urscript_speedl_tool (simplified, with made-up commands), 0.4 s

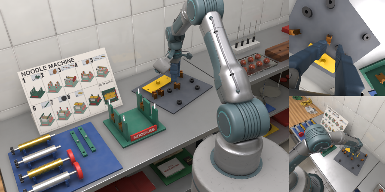R 109 843 1348, -1 100 -1, -33 -1 -94, 28. Base. Camera 928, -3 57 82, 100 5 0

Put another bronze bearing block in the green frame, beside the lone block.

speedl(in_tool([0.016, -0.041, 0.046, 0.00, 0.00, -0.06]), a=5)
rq_move(176)
set_base([0.000, 0.000, 0.000])
